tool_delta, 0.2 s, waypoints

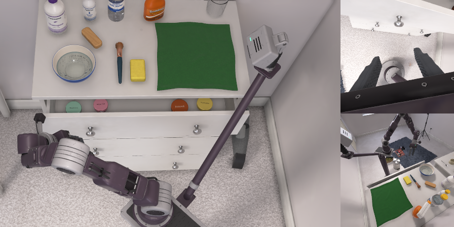R -180 1358 536, 33 89 32, 84 -43 33, 68. Camera 2328, 10 89 44, 99 -11 0

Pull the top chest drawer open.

R517498549487503511500
